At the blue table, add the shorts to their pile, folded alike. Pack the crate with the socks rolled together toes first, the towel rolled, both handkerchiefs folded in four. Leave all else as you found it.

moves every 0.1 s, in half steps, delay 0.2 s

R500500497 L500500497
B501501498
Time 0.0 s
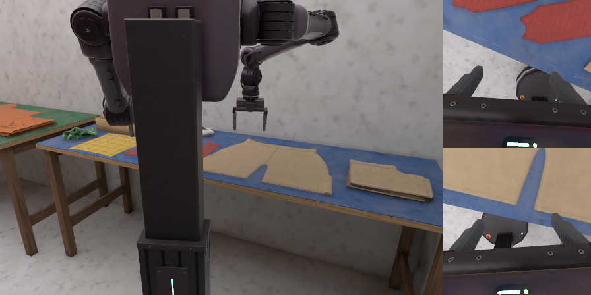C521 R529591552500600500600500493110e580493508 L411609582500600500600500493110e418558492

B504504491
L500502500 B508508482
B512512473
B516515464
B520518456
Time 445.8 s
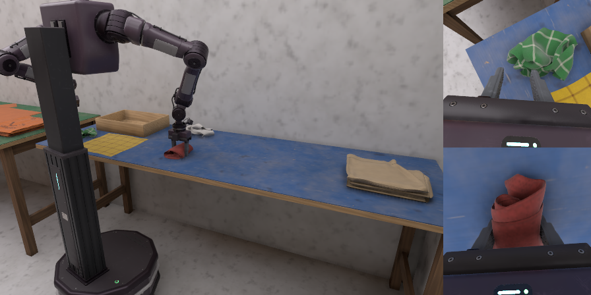C521 R447643611500600500590500456059e474517569 L280607664467588533581508559043e276526567

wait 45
R498502499500500500497
R498502499500500500496
R498500499500500500508
hold
hold
R500502500500500500497
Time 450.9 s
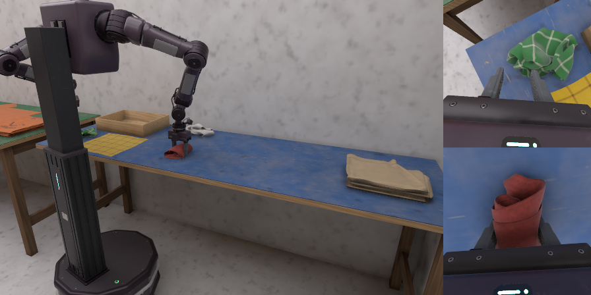C521 R447642611500600500590500456053e474517569 L280607664467588533581508559043e276526567

hold
hold
R498502499500500500508
R498502499500500500497
hold
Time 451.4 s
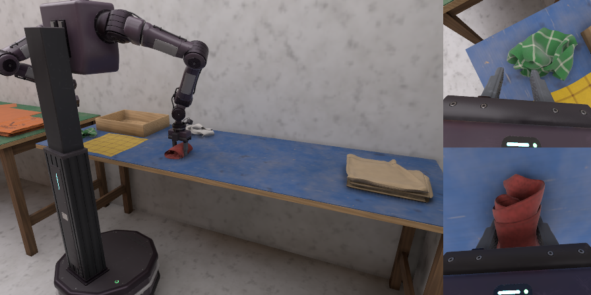C521 R447642611500600500590500456051e474517569 L280607664467588533581508559043e276526567

hold
hold
R498502499500500500497
hold
R500502500500500500497
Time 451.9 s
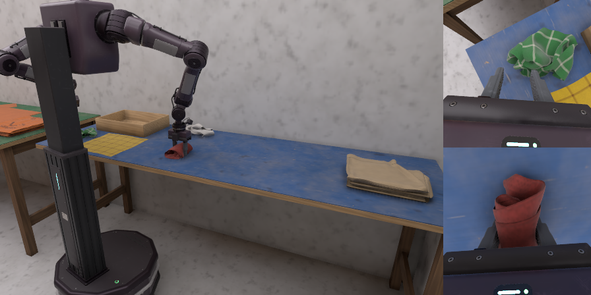C521 R447643611500600500590500456046e474517569 L280607664467588533581508559043e276526567

hold
hold
R498502499500500500497
hold
R498502499500500500497
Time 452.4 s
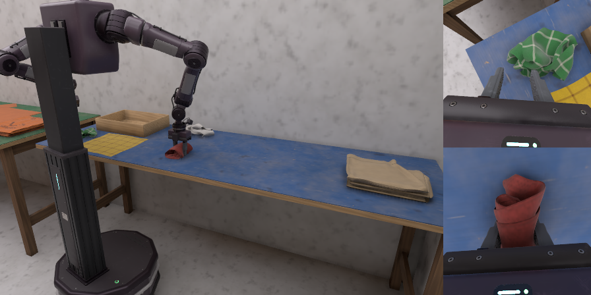C521 R447643611500600500590500456040e474517569 L280607664467588533581508559043e276526567

hold
R500502500500500500497
hold
R498502499500500500497
R498502499
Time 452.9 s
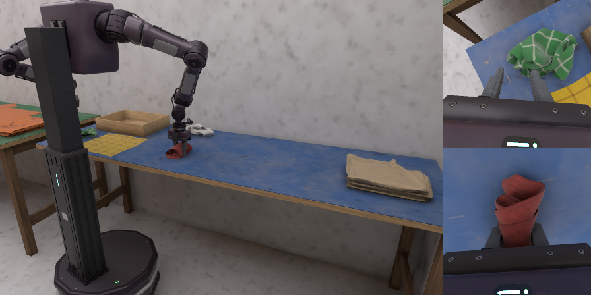C521 R447643611500600500590500456035e474517569 L280607664467588533581508559043e276526567

R498502499500500500497
hold
R500502500500500500497
hold
R500502500500500500497
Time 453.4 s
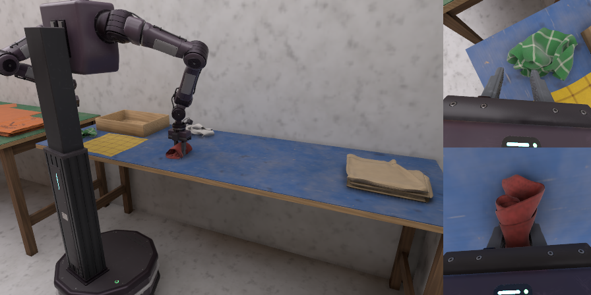C521 R447642611500600500590500456028e474517569 L280607664467588533581508559043e276526567

hold
hold
R498502499
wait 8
R497486500
R497466500
R495448503500500500497
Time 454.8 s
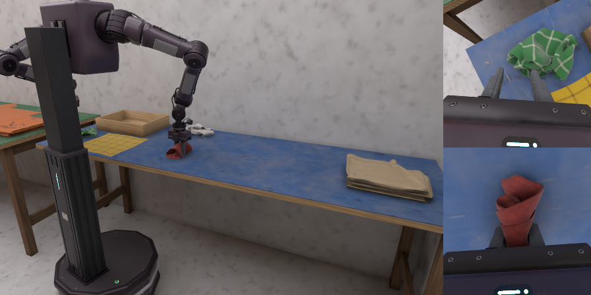C521 R447641611500600500590500456026e474517568 L280607664467588533581508559043e276526567

R493436505501500498496e514464483
R491434511504504498508e511464486
R486438517505508497500
R483442527505508497497
R481442539505508497500
